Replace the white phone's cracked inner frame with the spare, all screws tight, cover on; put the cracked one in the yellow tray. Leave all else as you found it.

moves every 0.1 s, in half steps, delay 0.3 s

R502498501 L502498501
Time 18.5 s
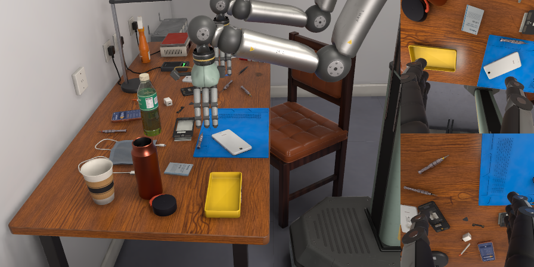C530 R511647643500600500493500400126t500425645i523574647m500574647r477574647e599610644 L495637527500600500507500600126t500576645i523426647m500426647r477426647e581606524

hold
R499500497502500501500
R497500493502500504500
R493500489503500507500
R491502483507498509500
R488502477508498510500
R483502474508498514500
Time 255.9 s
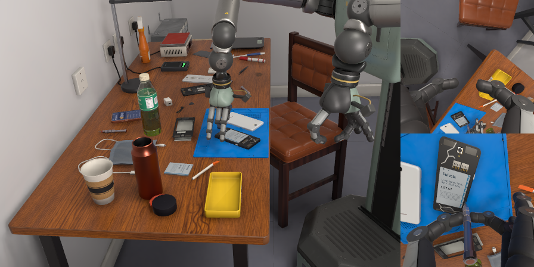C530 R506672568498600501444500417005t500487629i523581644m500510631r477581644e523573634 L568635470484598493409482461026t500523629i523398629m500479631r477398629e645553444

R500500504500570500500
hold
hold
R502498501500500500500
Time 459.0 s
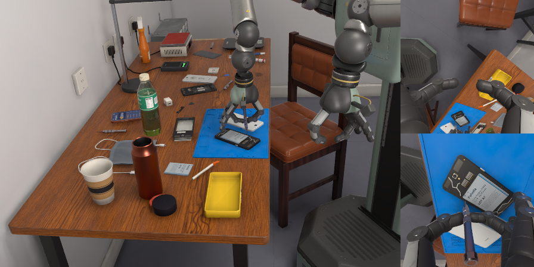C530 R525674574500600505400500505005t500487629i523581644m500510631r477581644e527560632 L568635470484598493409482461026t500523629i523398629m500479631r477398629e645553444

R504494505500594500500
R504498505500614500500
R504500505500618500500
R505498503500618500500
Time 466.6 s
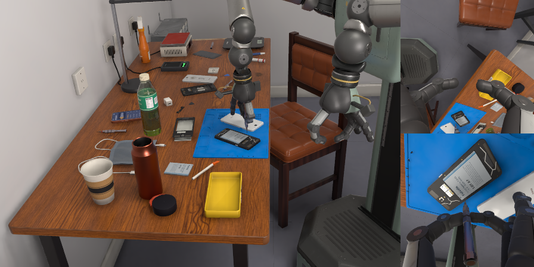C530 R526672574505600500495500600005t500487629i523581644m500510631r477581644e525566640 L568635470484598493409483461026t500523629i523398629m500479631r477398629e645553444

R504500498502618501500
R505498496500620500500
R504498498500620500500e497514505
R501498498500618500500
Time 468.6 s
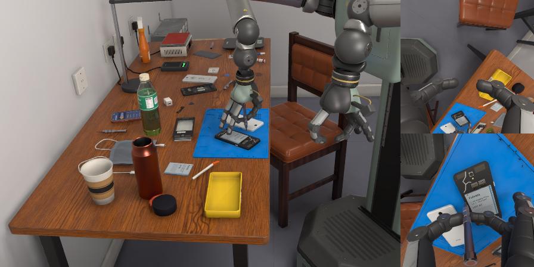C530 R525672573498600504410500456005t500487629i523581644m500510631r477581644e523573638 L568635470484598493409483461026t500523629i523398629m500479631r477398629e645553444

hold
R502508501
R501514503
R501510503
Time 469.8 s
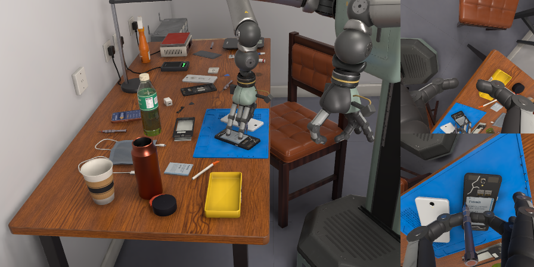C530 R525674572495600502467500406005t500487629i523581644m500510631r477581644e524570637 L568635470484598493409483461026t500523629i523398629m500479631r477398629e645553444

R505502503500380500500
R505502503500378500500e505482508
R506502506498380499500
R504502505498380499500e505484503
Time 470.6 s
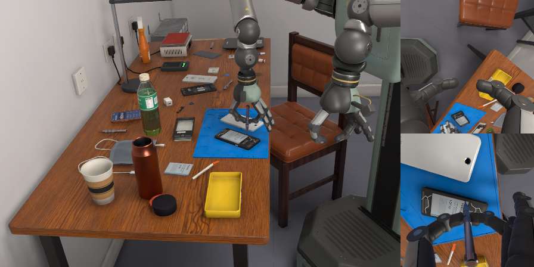C530 R527674573499600495599500488005t500487629i523581644m500510631r477581644e526564640 L568635470484598493409482461026t500523629i523398629m500479631r477398629e645553444

R500502507500380500500e500500493
R499502506500378500500e494514494
R498502503498380499500e493516496
R498502503498382499500e493522496
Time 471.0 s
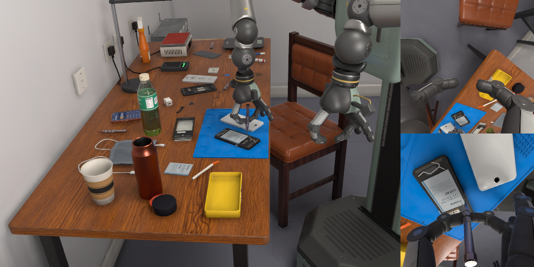C530 R527674574504600497563500577005t500487629i523581644m500510631r477581644e527561639 L568635470484598493409482461026t500523629i523398629m500479631r477398629e645553444

R498502503500378500500
R498502503500378500500e498502485
R497502501500378500500e496506484
R497502501498380499500
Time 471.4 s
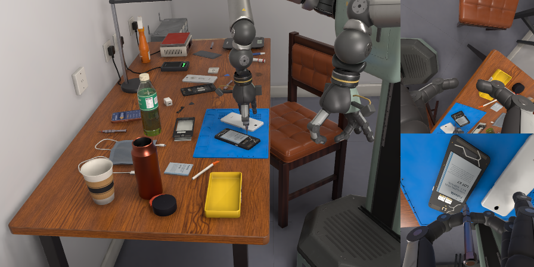C530 R526674574505600501480500598005t500487629i523581644m500510631r477581644e526563638 L568635470484598493409482461026t500523629i523398629m500479631r477398629e645553444

R498502499498380499500
R498502499500380500500
R499502497500388500500e508474475
R500502500500430500500
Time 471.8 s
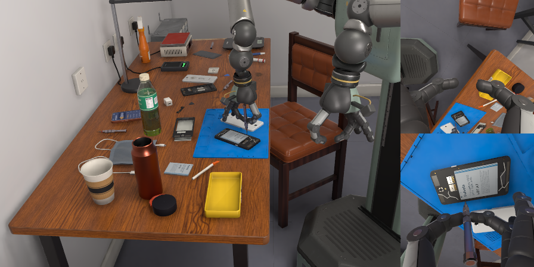C530 R525674574503600504417500556005t500487629i523581644m500510631r477581644e526562634 L568635470484598493409482461026t500523629i523398629m500479631r477398629e645553444

R501502503500474500500
R501502503
hold
R502500501
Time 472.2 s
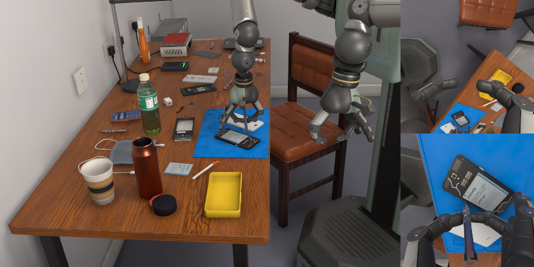C530 R525674574500600505400500506005t500487629i523581644m500510631r477581644e527558631 L568635470484598493409482461026t500523629i523398629m500479631r477398629e645553444

R502492501
R501486503500508500500
R502488504500548500500
R504494505499594502500
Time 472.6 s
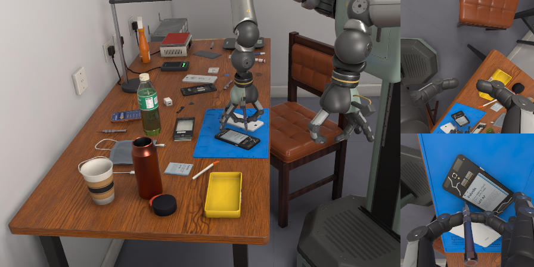C530 R525673573500600505400500506005t500487629i523581644m500510631r477581644e527558631 L568635470484598493409483461026t500523629i523398629m500479631r477398629e645553444

R504498505499614502500
R504498505500618500500
R505500503500618500500e493522519
R506500501500620500500
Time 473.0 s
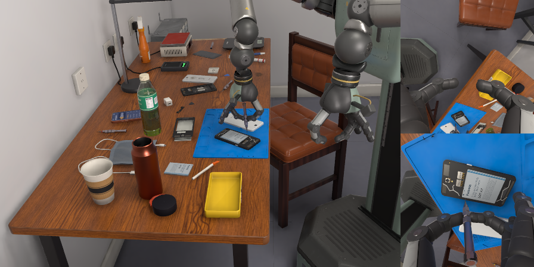C530 R525672574503600503426500567005t500487629i523581644m500510631r477581644e526561635 L568635470484598493409482461026t500523629i523398629m500479631r477398629e645553444

R506498501500618500500
R504498500500618500500
R504500500500620500500e498518515
R505500499502618501500
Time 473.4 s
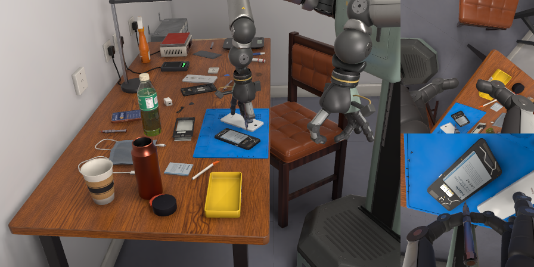C530 R526672574505600500495500600005t500487629i523581644m500510631r477581644e525566640 L568635470484598493409482461026t500523629i523398629m500479631r477398629e645553444

R504498498502616501500
R504498498500618500500
R502500497500620500500e497516505
R501500498500620500500
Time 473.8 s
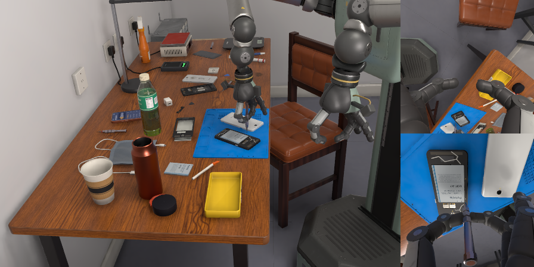C530 R527672573502600496581500558005t500487629i523581644m500510631r477581644e524571644 L568635470484598493409482461026t500523629i523398629m500479631r477398629e645553444

R502498497500618500500
R499498497500618500500e497510489
R499498497500618500500e499490486
R498498499502618501500e499488483
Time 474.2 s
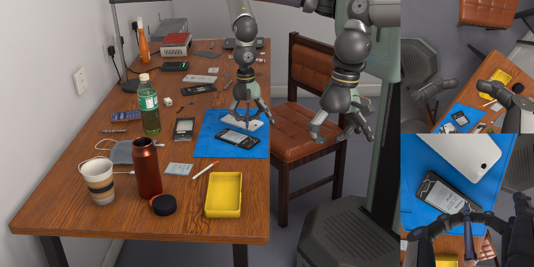C530 R527672572499600495596500473005t500487629i523581644m500510631r477581644e524574645 L568635470484598493409482461026t500523629i523398629m500479631r477398629e645553444

R497498501502618501500e499494478
R497498501500618500500e501486479
R496498502500620500500
R496498502500620500500e500490484
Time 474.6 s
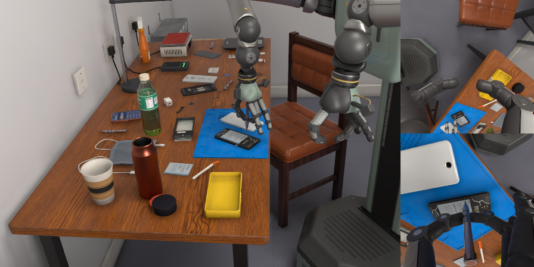C530 R526672572496600498550500413005t500487629i523581644m500510631r477581644e524573641 L568635470484598493409483461026t500523629i523398629m500479631r477398629e645553444

R498500503500618500500e502486480
R498498503502618501500
R500498504502618501500e496512495
R500498504499612502500
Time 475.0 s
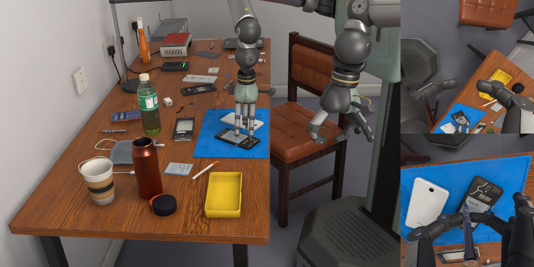C530 R525672572496600502463500407005t500487629i523581644m500510631r477581644e524570638 L568635470484598493409483461026t500523629i523398629m500479631r477398629e645553444

R500498504499568502500
R502500504500524500500
hold
hold
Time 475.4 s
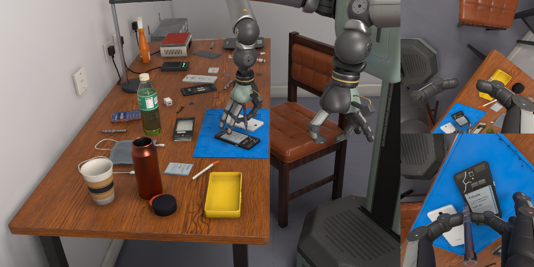C530 R525672573498600505410500457005t500487629i523581644m500510631r477581644e523573638 L568635470484598493409482461026t500523629i523398629m500479631r477398629e645553444

R502508501
R502516501
hold
R502502501500492500500
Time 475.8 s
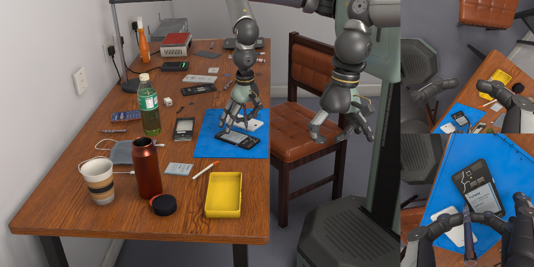C530 R525673573498600505409500458005t500487629i523581644m500510631r477581644e523573637 L568635470484598493409482461026t500523629i523398629m500479631r477398629e645553444

R502502501500450500500e501490498
R503502499500406500500
R503502499500384500500e503484499
R503502499498380499500
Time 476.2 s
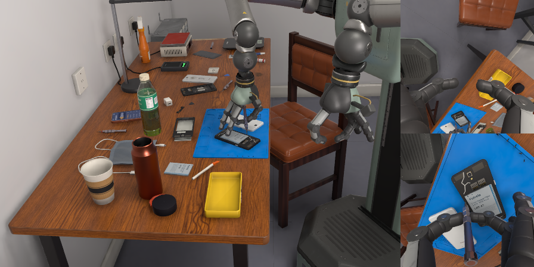C530 R525674573497600504417500444005t500487629i523581644m500510631r477581644e523573637 L568635470484598493409482461026t500523629i523398629m500479631r477398629e645553444

R504502500498378499500e504484505
R506502501500380500500
R506502501500382500500
R506502501498380499500e505486508
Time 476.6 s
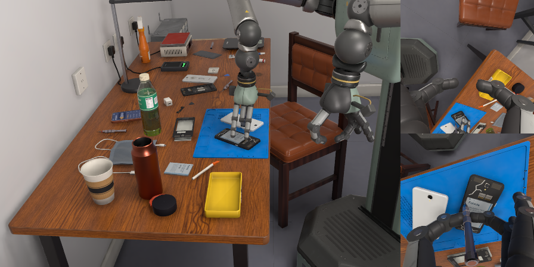C530 R525674572495600501489500401005t500487629i523581644m500510631r477581644e524569638 L568635470484598493409482461026t500523629i523398629m500479631r477398629e645553444

R505502503498380499500
R504502505498378499500
R504502505498380499500e505486503
R504502505500380500500
